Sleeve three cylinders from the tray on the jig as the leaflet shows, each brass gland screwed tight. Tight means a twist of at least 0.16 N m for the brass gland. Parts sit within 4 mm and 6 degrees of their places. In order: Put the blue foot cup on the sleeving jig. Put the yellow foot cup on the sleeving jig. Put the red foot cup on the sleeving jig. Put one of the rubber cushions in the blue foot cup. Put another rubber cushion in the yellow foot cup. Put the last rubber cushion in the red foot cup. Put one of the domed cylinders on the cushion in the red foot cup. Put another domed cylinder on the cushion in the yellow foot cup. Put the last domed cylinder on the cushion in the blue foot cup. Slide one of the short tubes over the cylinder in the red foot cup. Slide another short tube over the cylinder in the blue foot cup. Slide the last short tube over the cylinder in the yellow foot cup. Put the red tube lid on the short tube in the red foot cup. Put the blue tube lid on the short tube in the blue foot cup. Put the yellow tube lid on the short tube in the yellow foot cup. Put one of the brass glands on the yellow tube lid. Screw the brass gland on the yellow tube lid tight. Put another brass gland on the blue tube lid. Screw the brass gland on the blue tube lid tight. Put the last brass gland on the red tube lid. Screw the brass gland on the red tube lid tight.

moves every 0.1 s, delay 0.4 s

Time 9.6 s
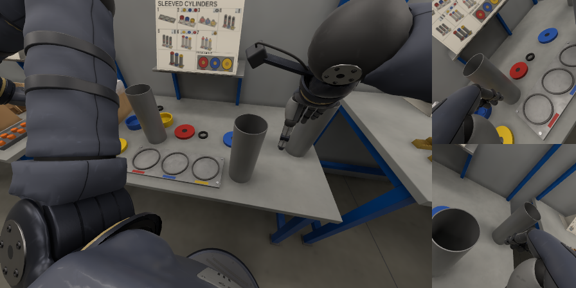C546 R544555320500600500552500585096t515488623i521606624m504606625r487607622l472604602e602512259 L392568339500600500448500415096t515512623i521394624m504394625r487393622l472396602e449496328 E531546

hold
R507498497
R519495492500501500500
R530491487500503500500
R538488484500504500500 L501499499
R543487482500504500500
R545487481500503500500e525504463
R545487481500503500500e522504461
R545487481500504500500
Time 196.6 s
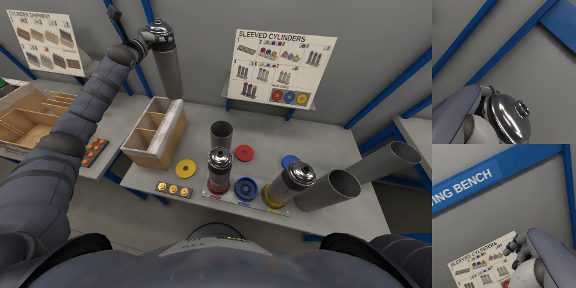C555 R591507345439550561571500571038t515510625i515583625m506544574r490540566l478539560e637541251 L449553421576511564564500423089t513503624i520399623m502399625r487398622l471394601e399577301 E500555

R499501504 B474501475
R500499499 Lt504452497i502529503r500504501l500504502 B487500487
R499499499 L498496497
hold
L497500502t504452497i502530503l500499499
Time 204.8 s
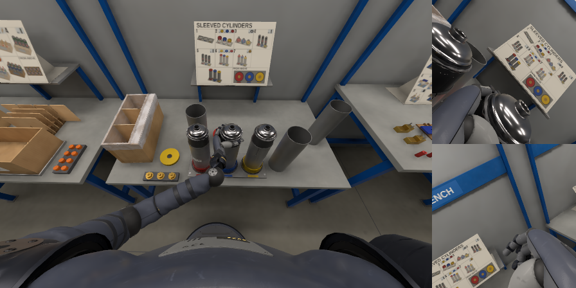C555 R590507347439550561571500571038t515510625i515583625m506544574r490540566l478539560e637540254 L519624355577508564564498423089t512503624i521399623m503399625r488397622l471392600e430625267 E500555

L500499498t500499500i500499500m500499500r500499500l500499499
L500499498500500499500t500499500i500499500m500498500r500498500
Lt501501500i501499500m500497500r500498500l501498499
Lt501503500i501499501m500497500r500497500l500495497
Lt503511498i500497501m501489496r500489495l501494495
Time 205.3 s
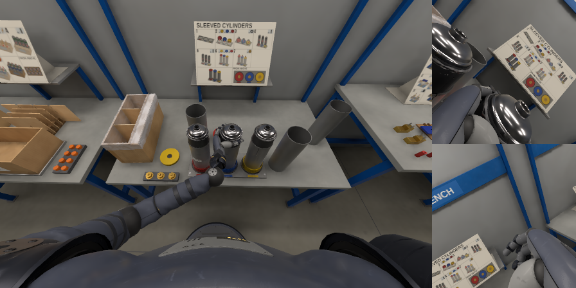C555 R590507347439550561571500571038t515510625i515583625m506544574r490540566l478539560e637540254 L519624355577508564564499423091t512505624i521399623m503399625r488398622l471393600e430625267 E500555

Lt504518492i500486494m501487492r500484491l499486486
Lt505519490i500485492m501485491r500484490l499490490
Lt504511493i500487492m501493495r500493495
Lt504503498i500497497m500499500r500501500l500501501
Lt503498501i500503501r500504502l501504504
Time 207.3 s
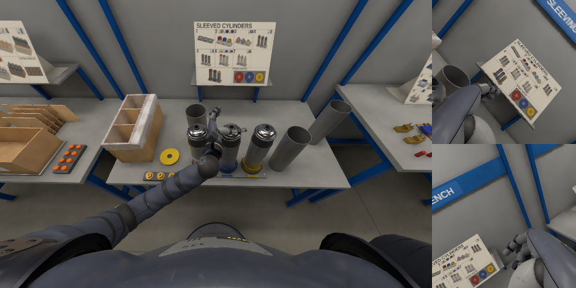C555 R590507347439550562571500571038t515510625i515583625m506544574r490540566l478539560e636541254 L512595355579507561561500421096t515525616i521382617m504382618r488381614l472385594e421620274 E500555

L462504538500517498500
L463511538500516499500
L462518536501512498500
L463524532500509498500
L467529526500505499500
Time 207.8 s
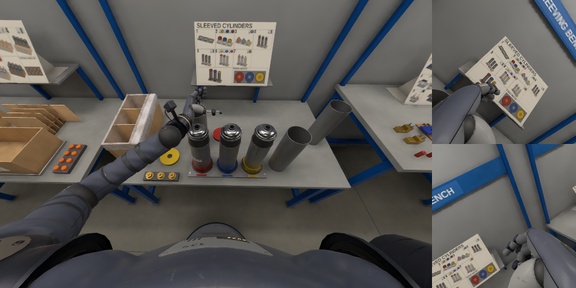C555 R590507347439550562571500571038t515510625i515583625m506544574r490540566l478539560e637540254 L492588372593504535535500406096t515525616i521382617m504382618r488381614l472385594e395599283 E500555

L470531521500501499500
L478530514500500499500
L485524510
L492514506500500500500
hold
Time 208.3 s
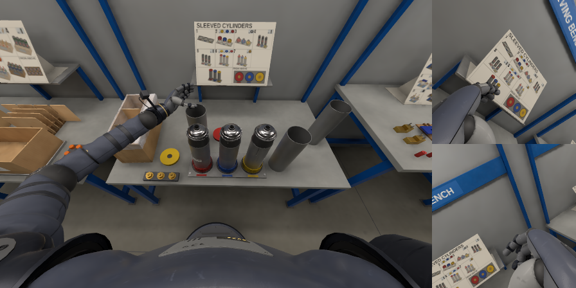C555 R590507347439550562571500571038t515510625i515583625m506544574r490540566l478539560e637540254 L475598388598500518518501402096t515525616i521382617m504382618r488381614l472385594e392592287 E500555

hold
L500500499
hold
hold
L500501501
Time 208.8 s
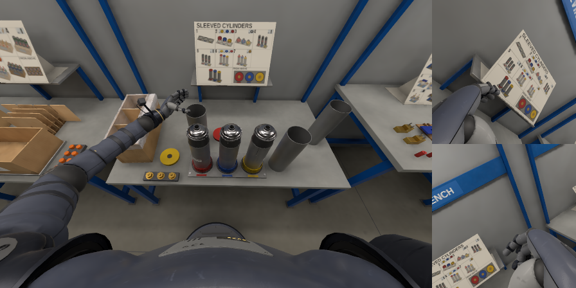C555 R590507347439550561571500571038t515510625i515583625m506544574r490540566l478539560e637540254 L467608393598499517517501402096t515525616i521382617m504382618r488381614l472385594e395594288 E500555

hold
L500501501
hold
hold
L501511500t500502499i500497498m500497498r500497498l499497498
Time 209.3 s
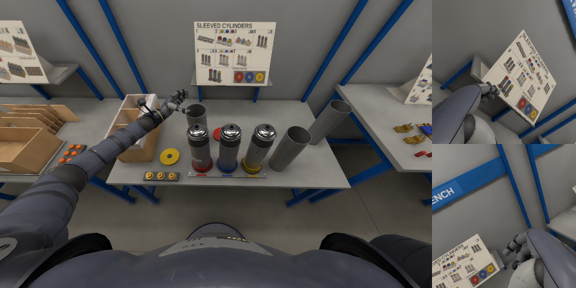C555 R590507347439550561571500571038t515510625i515583625m506544574r490540566l478539560e637540254 L467608393598499518518501402096t515525616i521382617m504382618r488381614l472385594e395594288 E500555

L501524501t500504498i500496497m500495497r500496497l499496497
L503532501
L504533501
L507533501
L510532502e526515503
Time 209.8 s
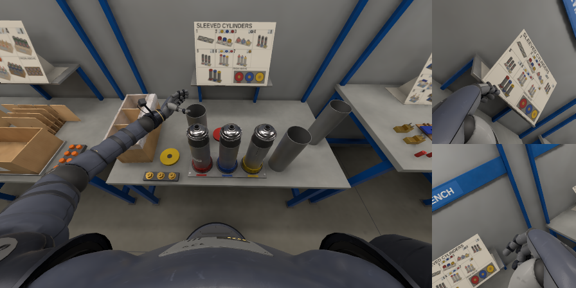C555 R590507347439550562571500571038t515510625i515583625m506544574r490540566l478539560e637540254 L467610393598499518518501402096t515525616i521382616m504382618r488381614l472384593e396595289 E500555

L512528502
L512523502
L512518502
L511514502
L506508501
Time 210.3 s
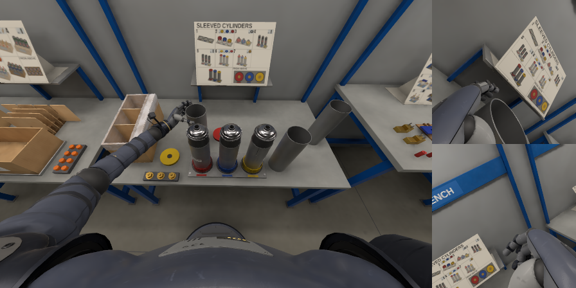C555 R590507347439550562571500571038t515510625i515583625m506544574r490540566l478539560e637540254 L471630394598499517517501402096t515528614i521378614m504377615r488377611l471381591e411605291 E500555

hold
hold
Lt500496502i500504503m500505503r500504503
Lt500495503m500506504r500505504
Li500504504m500506504
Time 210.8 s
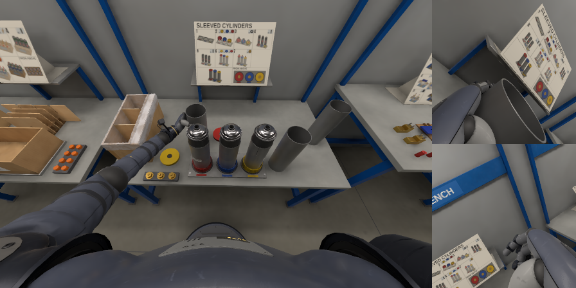C555 R590507347439550561571500571038t515510625i515583625m506544574r490540566l478539560e637540254 L476637395598499518518501402096t515528614i521378614m504377615r488377611l471381590e418606293 E500555

Li500499500m500505504r500505503
Li500499499m500505503r500505503
Lt500499501m500506503r500505503
Lt500498501m500506503r500504503
Lt500497502m500505503r500504503
Lt500496502m501500500r500499500
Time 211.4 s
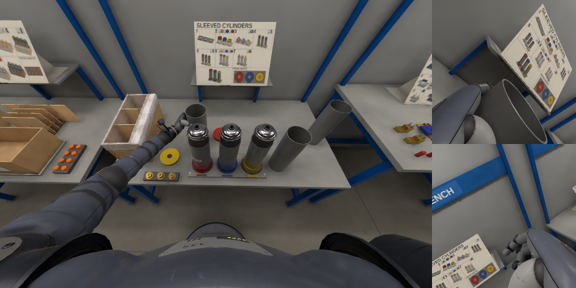C555 R590507347439550561571500571038t515510625i515583625m506544574r490540566l478539560e637540254 L476638395598499518518501402096t515523617i521380616m504385621r488384616l471381590e418606293 E500555

Lm500499499r500499499
hold
Lt500498501
hold
Lt500498501
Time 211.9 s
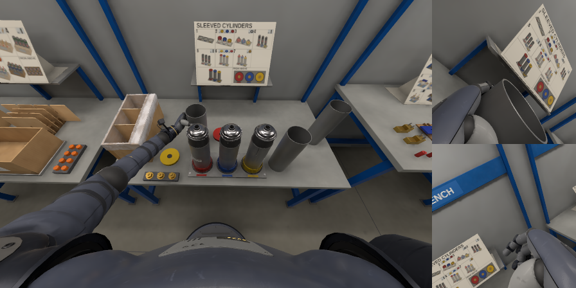C555 R590507347439550561571500571038t515510625i515583625m506544574r490540566l478539560e637540254 L476638395598499518518501402096t515520619i521380615m504389624r488387619l471381590e418606293 E500555

Lt500496502
hold
Lt500494502i500504502m500503501r500501500
Lt501496501
Lt501496501i500505502m500504501
Lm500504501
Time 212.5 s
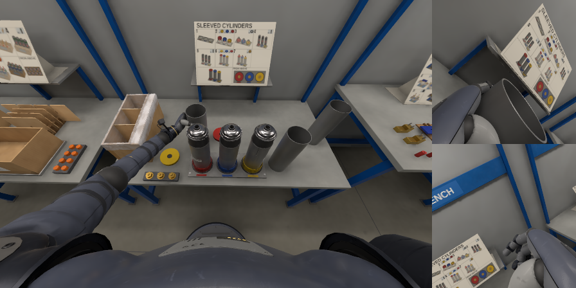C555 R590506347439550561571500571038t515510625i515583625m506544574r490540566l478539560e637540254 L476638395598499518518501402096t515516621i521380615m504388622r488386618l471381590e418606293 E500555

Li500502501
Lt500496501m500504501
hold
Lt500495501i500503501m500505501
Lt500495501i500503502
Lt500494502i500504502m500506501
Lt500494502m500507501
Lt500493502i500505502r500501500
Lt500491502
Lt500490502m500507501
Lt500490502i500505502m500508501
Lt500490502i500506502m500509501
Lt500489502i500506503m500510502r500501501
hold
Lt500488503i500506503r500502501
Lt501487502i499508503m500511501r500504501
Lt501485502
Lt501483502r500503501
hold
Lt500482503i500508503m501512502
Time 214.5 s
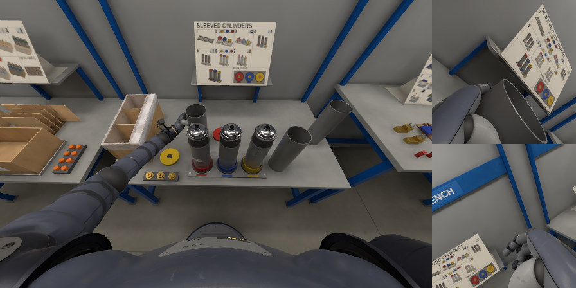C555 R590507347439550561571500571038t515510625i515583625m506544574r490540566l478539560e637540254 L476637395598499518518501402096t515507623i521387618m504391623r488389618l471381590e418606293 E500555

hold
Lt500480503i500509504r500504501
Lt500478502i500509503m500513501l500501501
hold
Lt501476502i500511503m500514501
hold
Lt501474502i500510504m500515502r500504502l500501501
hold
Lt500472502i500511504m500516502r500505502
Lt500471501i500513504r500507502l500501501
Lt500469501m500517502
hold
Lt501468501l500502501
hold
L501499499
hold
L501498500
L501496499
L501495499
L501493500
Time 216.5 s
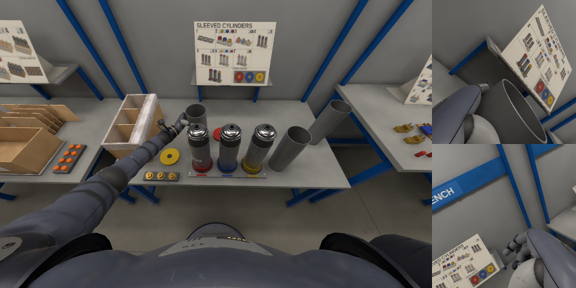C555 R590507347439550561571500571038t515510625i515583625m506544574r490540566l478539560e637540254 L476637395598499518518501402096t515505623i521388618m503391624r487389618l471385593e418606293 E500555

L501491500
L501488499
L501486499
L500484500t505464501i501515505m502512501r502503501l500499500
hold
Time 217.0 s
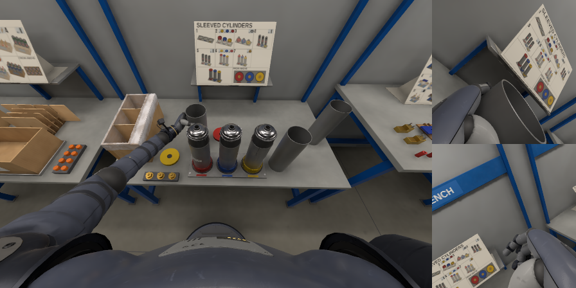C555 R590507347439550561571500571038t515510625i515583625m506544574r490540566l478539560e637540254 L476637394598500518518500402096t512505623i520388618m503391624r486389618l471385593e417606292 E500555

hold
hold
L501493499
L501492498
L500492498
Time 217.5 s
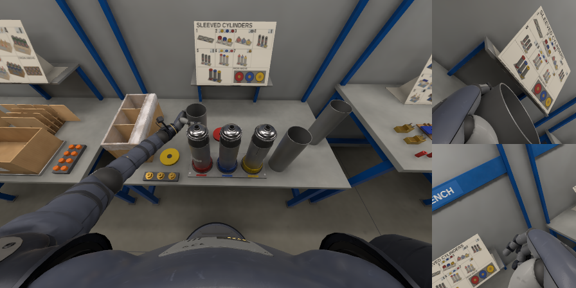C555 R590507347439550561571500571038t515510625i515583625m506544574r490540566l478539560e637540253 L476634394598499518518500402096t508505623i519388618m501390623r487388618l471382592e415606291 E500555

L500492498
L500490498
L501485498
L501484498
L500484498
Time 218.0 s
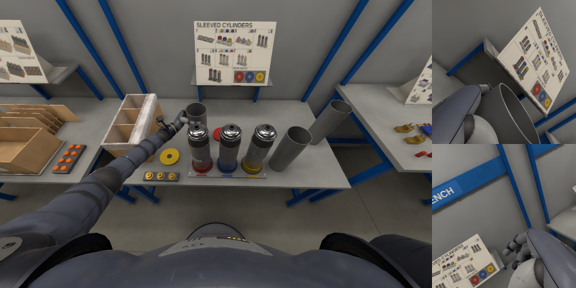C555 R590507347439550561571500571038t515510625i515583625m506544574r490540566l478539560e637540253 L476633394598499518518500402096t507506623i518388618m501390623r487388618l471382592e414605291 E500555

L500484498
L500484498
L500488498
hold
hold
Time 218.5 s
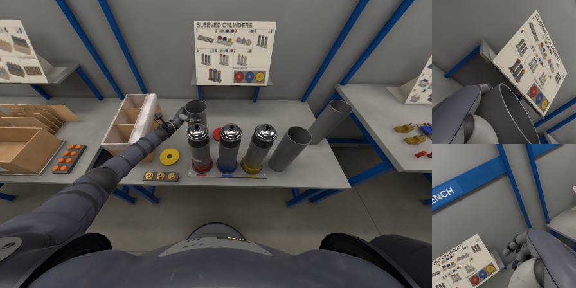C555 R590507347439550561571500571038t515510625i515583625m506544574r490540566l478539560e637540253 L476627394598499518518500402096t507506623i518388618m501390623r487388618l471382592e410604290 E500555

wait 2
L501494497
L501493496501500502500
L501493496
hold
L500495498
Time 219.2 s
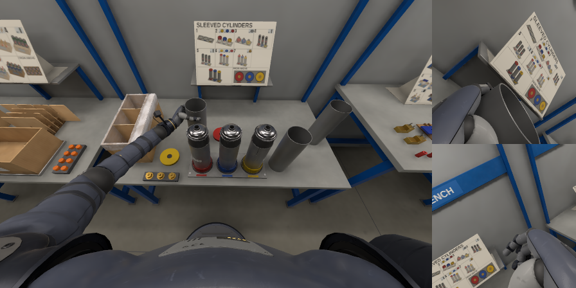C555 R590507347439550561571500571038t515510625i515583625m506544574r490540566l478539560e637540253 L476625394598499518518500402096t507506623i518388618m501390623r487388618l471382592e409603290 E500555

hold
L500494498
L500489498
L500484498500500500500
L500476498
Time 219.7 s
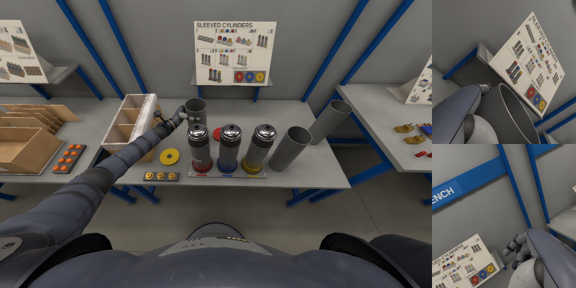C555 R590507347439550561571500571038t515510625i515583625m506544574r490540566l478539560e637540253 L476625394598500518518500402096t507506623i518388618m501390623r487388618l471382592e409603290 E500555

L501470497
L500462498
L501457498
L500449498
L501445497
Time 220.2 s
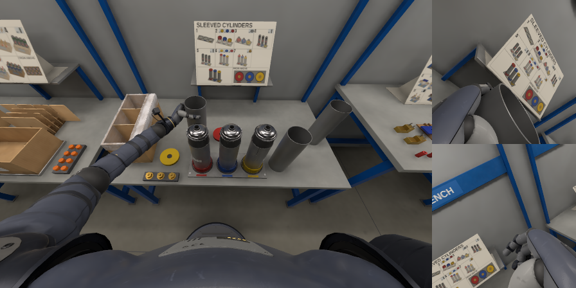C555 R590507347439550561571500571038t515510625i515583625m506544574r490540566l478539560e637540253 L476619394598499518518499402096t507506623i518388618m501390623r487388618l471382592e404600290 E500555

L501441497501499501500
L501440496501498501500
L501440495501496501500
L502441494501494501500
L503440494502492501500e491478503
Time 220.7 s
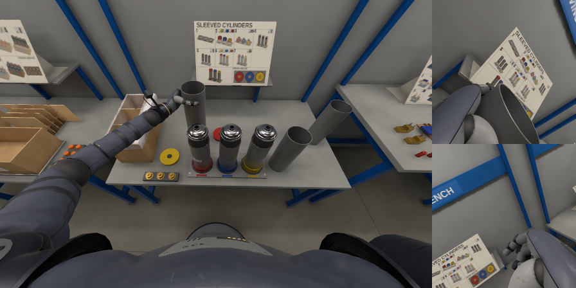C555 R590507347439550561571500571038t515510625i515583625m506544574r490540566l478539560e637540253 L476596394598499518518499402096t507506623i518388618m501390623r487388618l471382592e394587292 E500555

L503440493502490501500e497487503
L505441490501487501500e501491505
L506440487501485501500e504490509
L506443479501485501500e504488510
L506449470501487500500e502487508
